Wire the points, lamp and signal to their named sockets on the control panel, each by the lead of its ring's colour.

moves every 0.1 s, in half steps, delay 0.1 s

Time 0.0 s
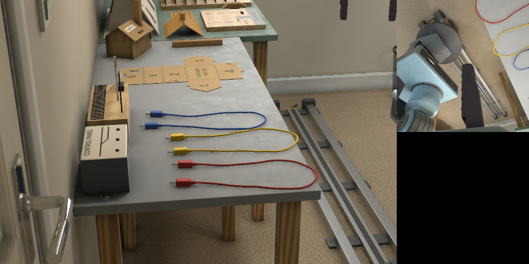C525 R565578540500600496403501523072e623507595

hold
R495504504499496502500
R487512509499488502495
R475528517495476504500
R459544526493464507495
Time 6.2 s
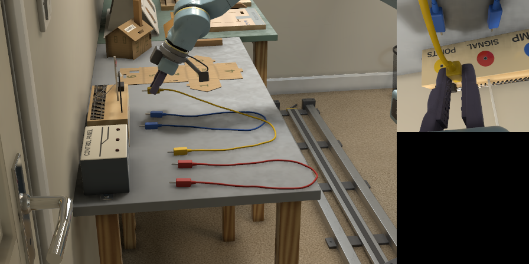C525 R468643624451587495510500400012e564560640

R484500532502502501500e496520517
R491500513e497510505
hold
hold
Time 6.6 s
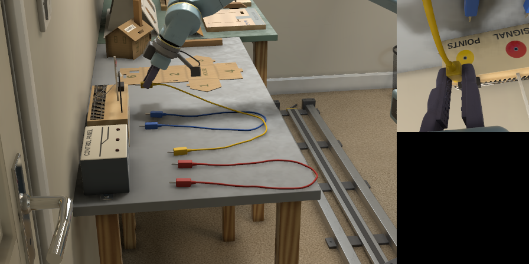C525 R464643633450587496509501400012e563565644

hold
R499512497
R496526495
R495536492
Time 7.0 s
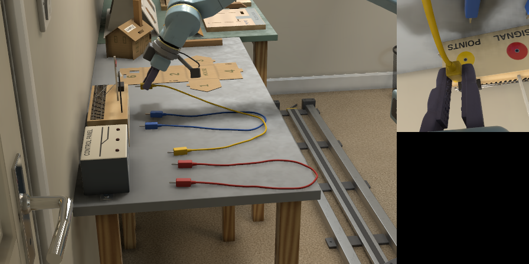C525 R464644633450587496509501400012e563566644

R495538492
R494528494
R492516497
R491506499
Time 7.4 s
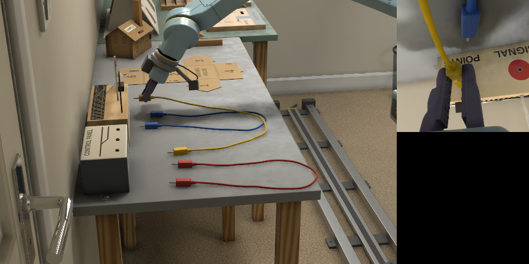C525 R463651631450587496509501400012e560571642

R489502498
R488500497
R485500498
R481500497
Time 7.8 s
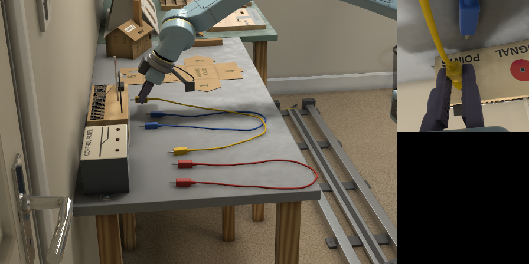C525 R460652631450587496509501400012e559573641

R478500498
R474498495
R473500497
hold
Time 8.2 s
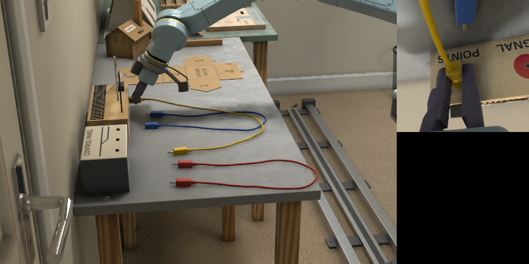C525 R457652630451587497508501400013e557578639

hold
R491500499
R500500500
R503500499
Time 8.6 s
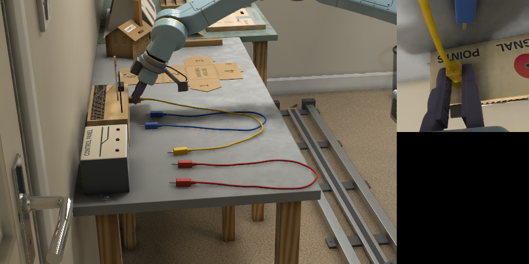C525 R457652631451587497508501400012e557578639

hold
hold
R501500498498498499513
hold
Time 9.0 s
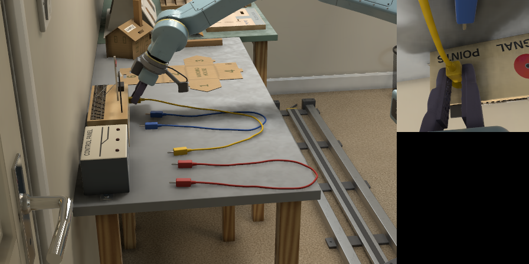C525 R457652631450587496509501400012e557577639

hold
R502498501
hold
hold
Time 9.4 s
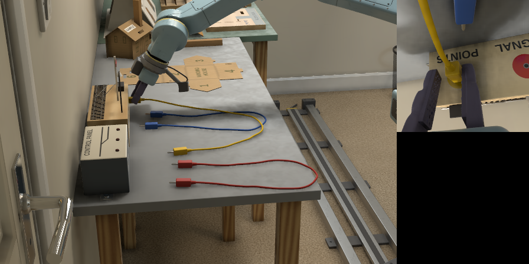C525 R457652630451587496509500400026e557578640

hold
R504488498
R509474494
R523460479500502500500
R536460462500504500503
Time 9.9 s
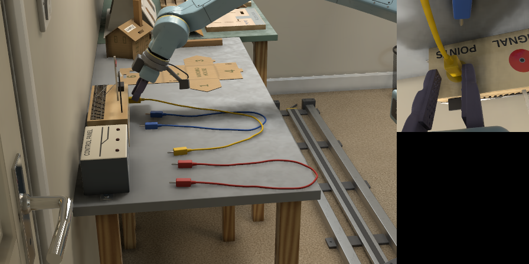C525 R458649630450587496509500400026e558575640

R550474440500504500500
R557498425500506500504
R556516427
R551524435501504498500e507462445
